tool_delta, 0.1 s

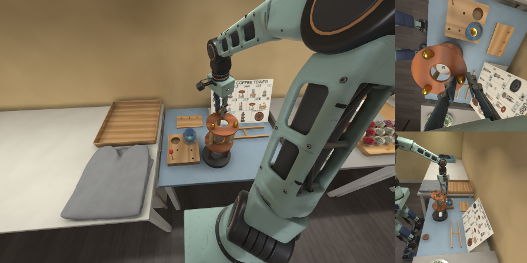R 108 447 508, 13 99 9, -53 -1 85, 31. Base. Camera 764, 0 76 64, 100 0 0

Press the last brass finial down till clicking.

R499500493500505500500 B500500500
